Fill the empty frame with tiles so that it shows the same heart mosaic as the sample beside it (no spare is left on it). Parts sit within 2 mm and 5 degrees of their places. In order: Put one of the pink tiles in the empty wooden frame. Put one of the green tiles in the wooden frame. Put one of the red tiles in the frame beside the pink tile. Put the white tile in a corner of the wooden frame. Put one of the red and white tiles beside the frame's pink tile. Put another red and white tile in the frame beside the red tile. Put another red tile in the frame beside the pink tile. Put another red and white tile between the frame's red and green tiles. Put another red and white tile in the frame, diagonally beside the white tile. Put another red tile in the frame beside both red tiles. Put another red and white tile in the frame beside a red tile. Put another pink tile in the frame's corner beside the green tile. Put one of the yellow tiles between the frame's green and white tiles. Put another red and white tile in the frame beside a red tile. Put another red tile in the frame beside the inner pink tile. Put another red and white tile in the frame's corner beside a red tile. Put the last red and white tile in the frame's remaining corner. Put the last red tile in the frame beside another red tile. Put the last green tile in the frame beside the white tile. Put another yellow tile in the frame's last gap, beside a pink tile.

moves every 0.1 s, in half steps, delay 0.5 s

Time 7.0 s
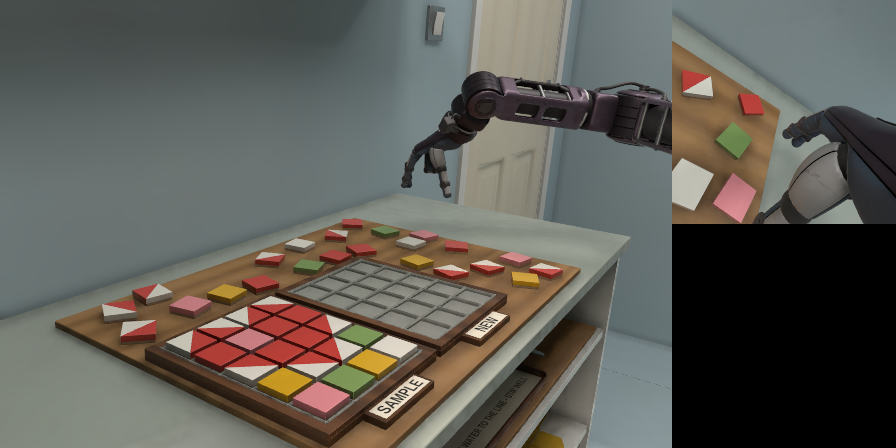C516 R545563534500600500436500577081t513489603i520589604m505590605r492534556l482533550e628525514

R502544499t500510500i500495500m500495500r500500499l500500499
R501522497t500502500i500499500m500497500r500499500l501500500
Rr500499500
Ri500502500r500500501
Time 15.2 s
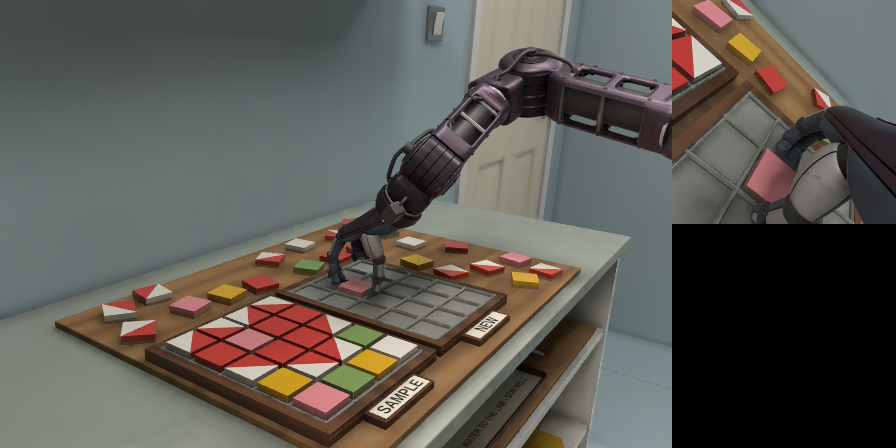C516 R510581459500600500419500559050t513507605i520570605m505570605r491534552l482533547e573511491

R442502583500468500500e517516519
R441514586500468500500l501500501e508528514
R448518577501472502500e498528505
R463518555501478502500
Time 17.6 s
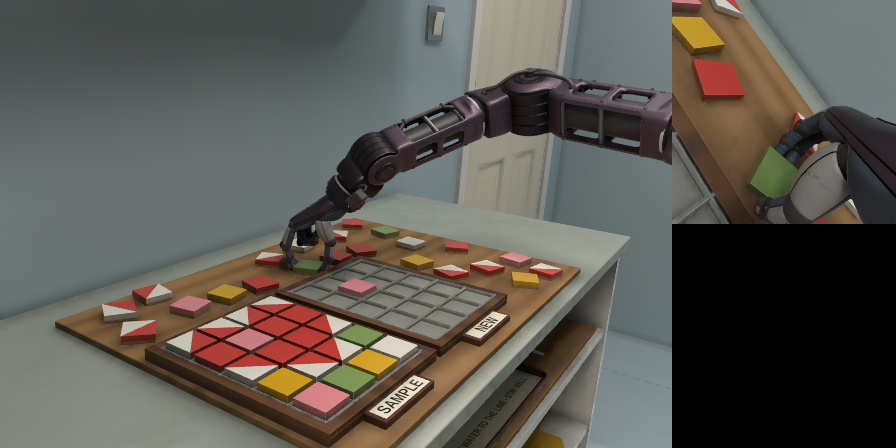C516 R492584486500600500404500528037t513514604i520563605m505563605r492534555l482533550e577518496

R552486443500460500500e535484522
R558494438499458498500r500500498l500500498e535486520
R558500438499458498500
R558502438500460500500r500501498l500501498
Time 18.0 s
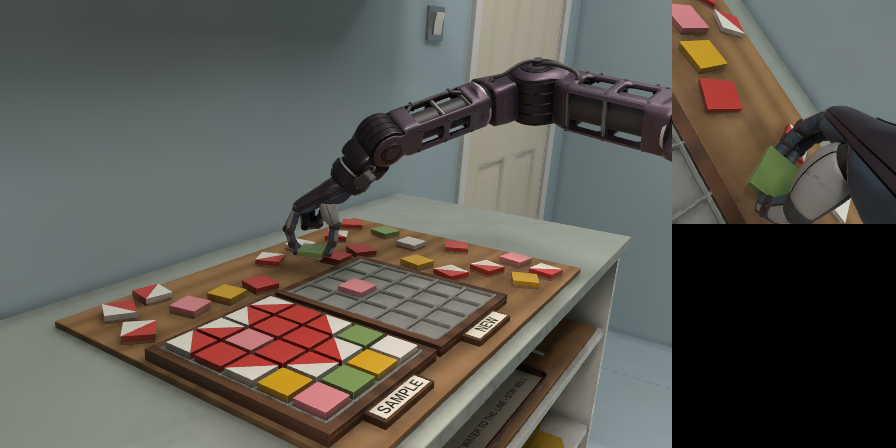C516 R495576483500600501402500518036t513514604i520563605m506563605r492534552l482534547e581514498

R558500438500460500500
R558500438499460498500
R556500437499458498500
R558500436499458498500r500501499l500500499e513496505
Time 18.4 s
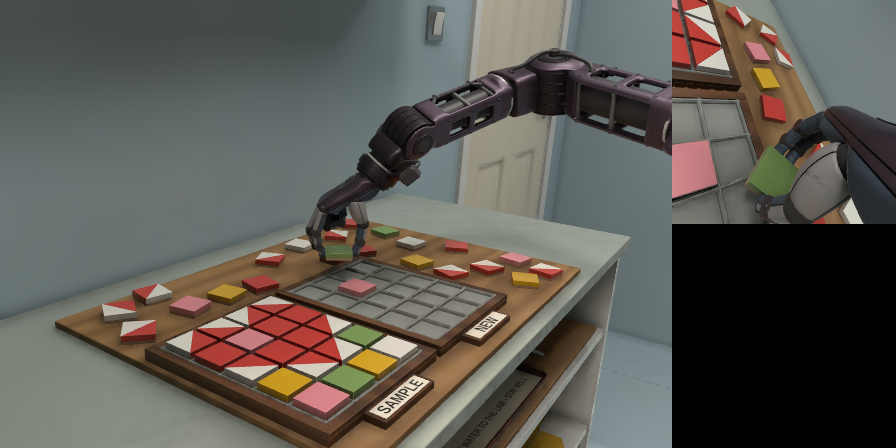C516 R507575471500600501401500488036t513514604i520563605m506563605r492533550l482534545e588511502

R558500436499460498500e510494504
R558500438500460500500e508496503
R555502440500458500500
R554506442499458498500
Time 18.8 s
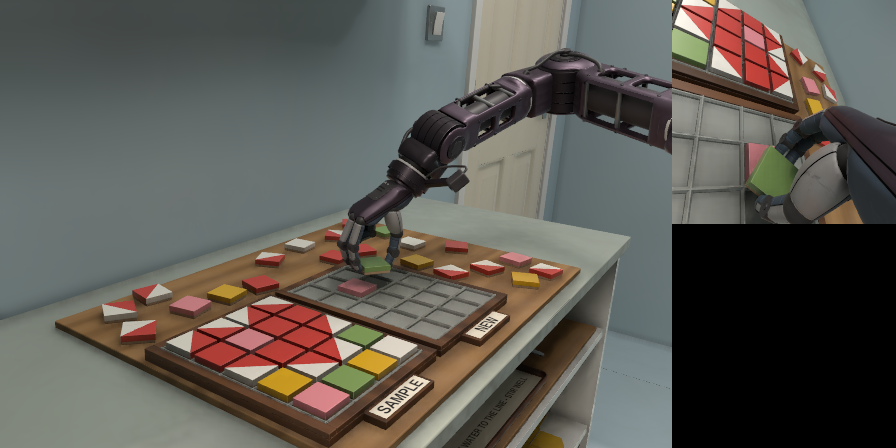C516 R518575459500600501408500460036t513514604i520563605m506563605r492534548l482535543e592511505

R546508450499462498500
R536506461500468500500
R522504475500478500500
R510502487
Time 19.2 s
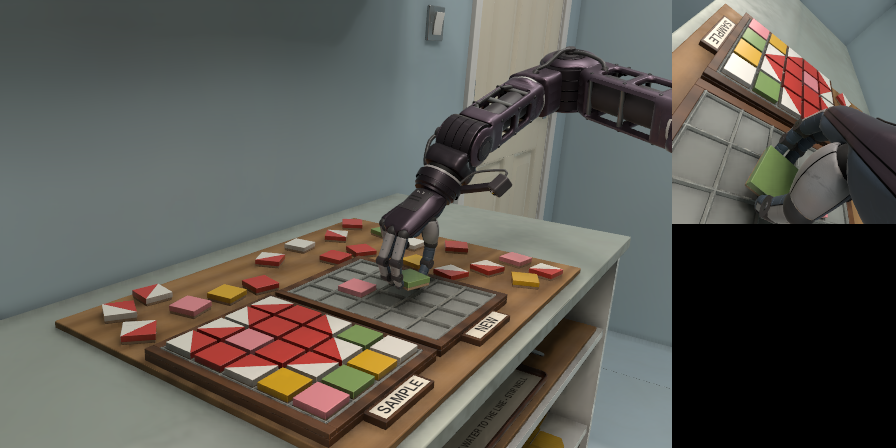C516 R530575446499600501424500435036t513514604i520563605m506563605r492535547l482535543e593511505

hold
hold
hold
R500514500499500498500
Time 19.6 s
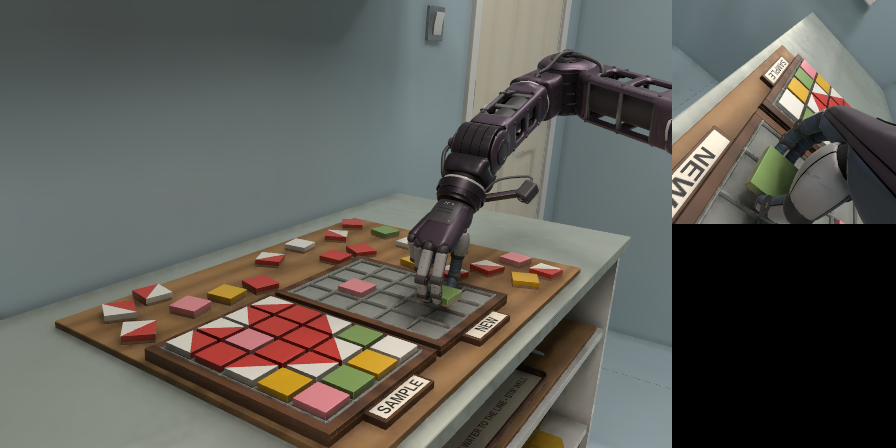C516 R538576439499600501441500419036t513514604i520563605m506563605r492535547l482535543e592512505

R501528502t500509499i499495500m500495499r500501499
R501526502t500503500i500498500m500498500r500501500
R502514499t500499500i500501500m500501500r500499500
R501504497t500497500i500503500m500503500r500499500
Rt500495500i500505500m500505500
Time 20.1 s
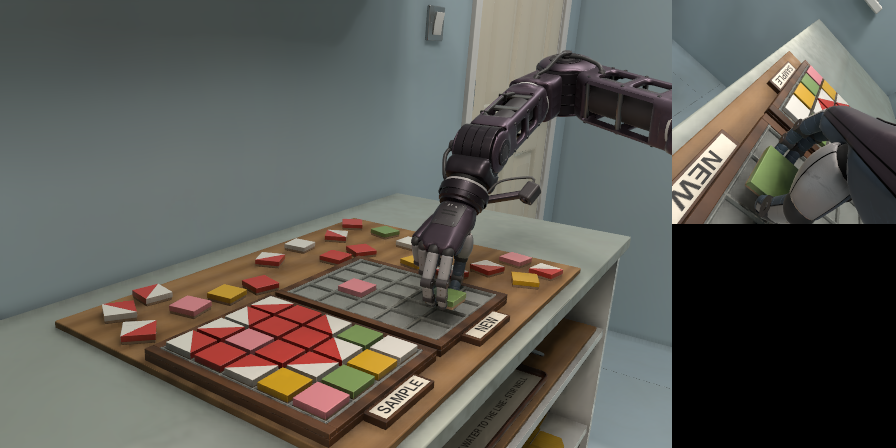C516 R538577438500600500441500419036t513514604i520563605m506563605r492535547l482535543e592513505

Rt500494500i500506500m500507500r500499503l500499503
R501500497t500497500
Rr500499506l501499505
R501492497l501499503
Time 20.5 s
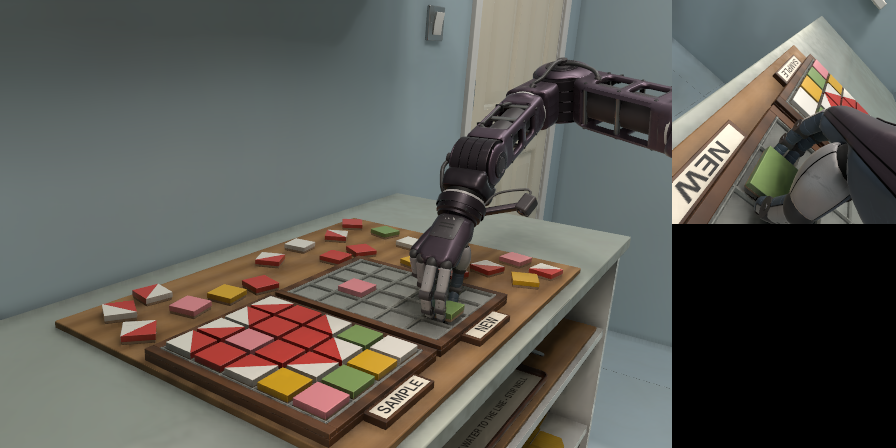C516 R538581439500600500441500419039t513513604i520564605m506564606r492535547l482535543e592515505

R501478497e504480498
R497470508500502500500r500500502l500500501e512480503
R491470525500506500500l500500501e520486507
R483480551500510500500l500500501
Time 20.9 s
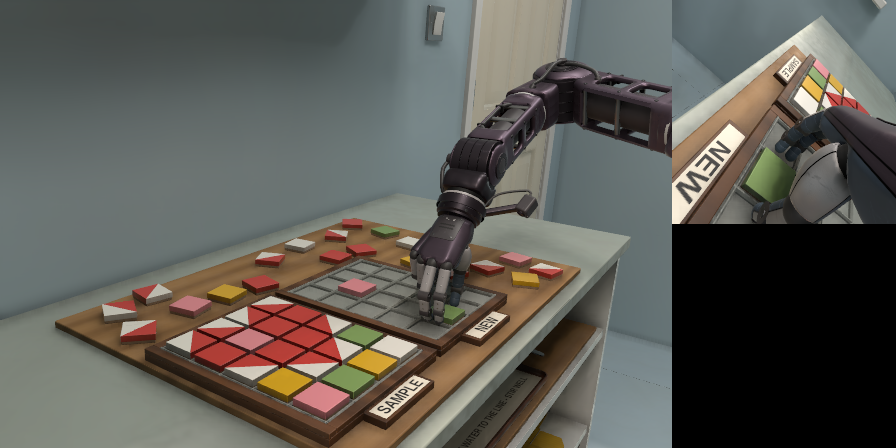C516 R538581439500600500441500419050t513508604i520570605m506571606r492534550l481534545e592515505

R474490576500516500500r500500501l500500502
R468498594500520500500
R466500599500520500500
R465500602500520500500
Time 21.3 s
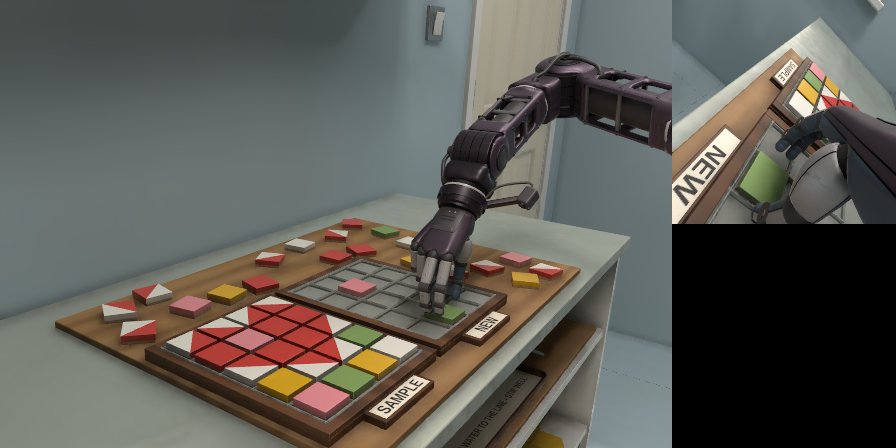C516 R538577440500600500441500419050t513508604i520570605m506571605r492533554l482533548e594512506

R467500601502520499500
R466498599503520501500e513508505
R466500599501522502500e508506503
R467500601500522500500
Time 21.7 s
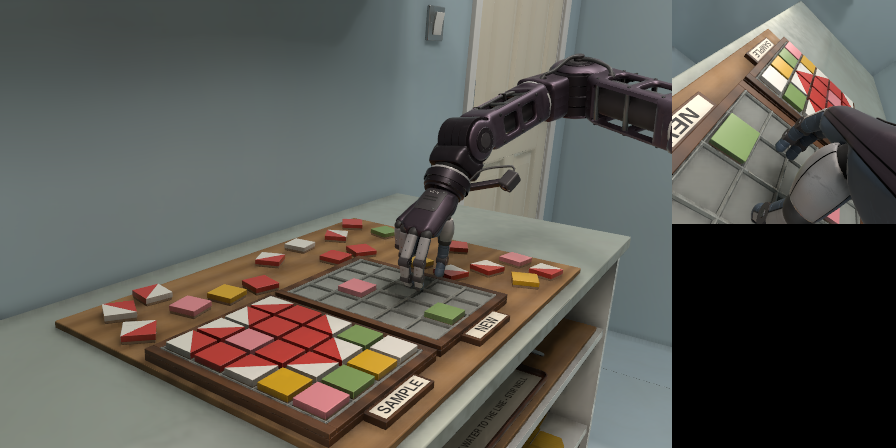C516 R532575457500600499432500427050t513508604i520570605m506571605r492533555l482533550e601515509

R465500602502520499500
R465504597503520501500
R468512594503520501500
R474518581502518499500
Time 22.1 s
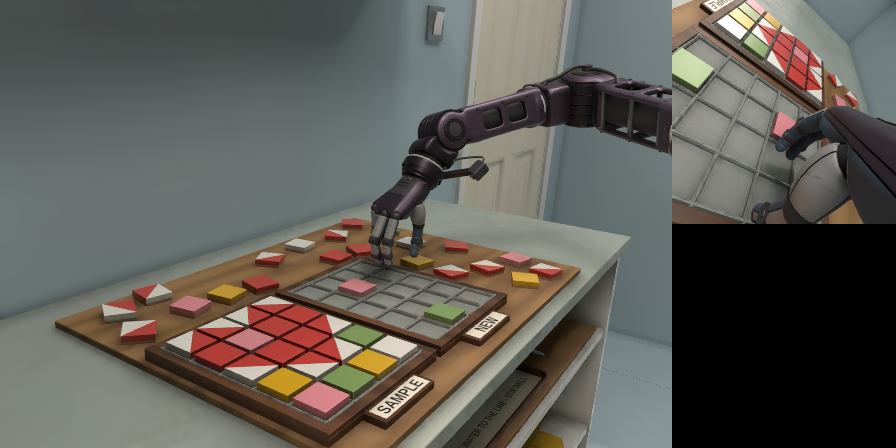C516 R525575478500600499422500438050t513508604i520570605m506571605r492533555l482533550e604518511

R479516559500512500500
R488510533501508502500
R497504512
hold
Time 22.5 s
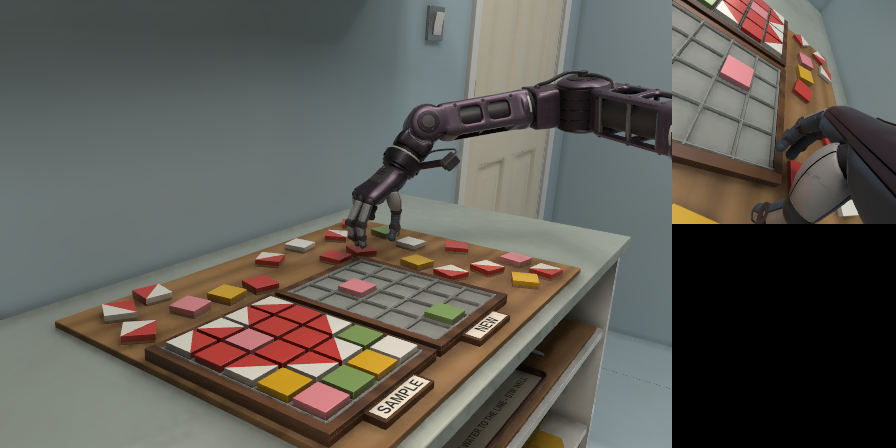C516 R518576499500600499413500450050t513508604i520570605m506571605r492533555l482533550e601521510

R501498497
hold
R499500498
R499514498502500499500
